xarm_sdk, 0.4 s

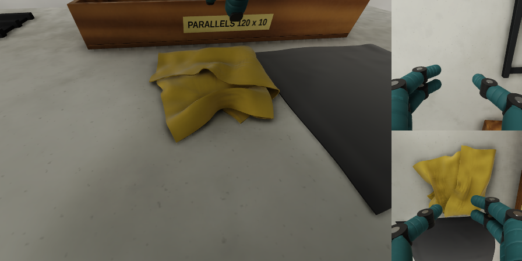R 372 -68 104, 2 0 -100, 100 -4 2, 40, tips 0 -29 146, 12 28 147, -12 28 147. L 404 404 146, 1 0 -100, 100 1 1, 44, tips 0 31 146, 12 -30 147, -12 -30 146. Base. Head -8 48. Camera 182 -11 128, 66 -9 -74, -14 -99 0
right.set_servo_cartesian([372.1, -68.4, 103.9, 178.9, -0.1, 87.7])
right.set_gripper_position(268)
right.move_thumb(0.0, -29.2, 145.5)
right.move_index(11.5, 27.8, 146.9)
right.move_middle(-11.5, 27.6, 146.8)
left.set_servo_cartesian([404.4, 404.1, 145.8, 179.5, -0.3, 90.3])
left.set_gripper_position(295)
left.move_thumb(0.0, 31.1, 145.6)
left.move_index(11.5, -29.9, 146.8)
left.move_middle(-11.5, -29.8, 146.5)
base.move(0.0, 0.0, 0.0)
head.move(-8.0, 48.1)

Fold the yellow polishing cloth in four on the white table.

right.set_servo_cartesian([331.2, -36.5, 83.4, 178.7, 0.1, 71.6])
right.set_gripper_position(269)
right.move_thumb(0.0, -29.4, 146.2)
right.move_index(11.5, 28.2, 147.0)
right.move_middle(-11.5, 28.0, 146.9)
left.set_servo_cartesian([404.4, 404.0, 145.9, 179.4, -0.2, 90.3])
left.set_gripper_position(294)
left.move_thumb(0.0, 31.2, 145.6)
left.move_index(11.5, -29.6, 146.8)
left.move_middle(-11.5, -29.9, 146.4)
base.move(0.0, 0.1, 0.0)
head.move(-8.1, 47.9)
